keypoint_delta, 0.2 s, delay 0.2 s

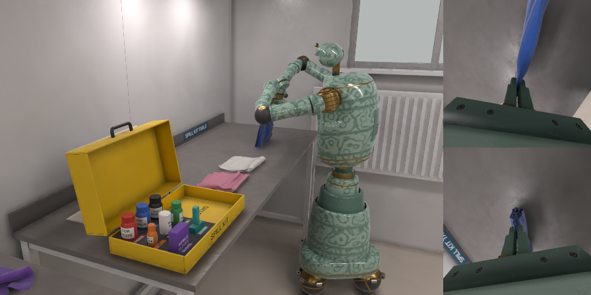R 307 514 2294, -22 97 10, 86 24 -45, 4. L 232 516 2150, -20 98 9, 88 22 -43, 5. Base. Camera 667, 0 30 96, 100 1 0

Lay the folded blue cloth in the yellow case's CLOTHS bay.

R496457501493497504485497509 L498457502484496507492496502 B500500500
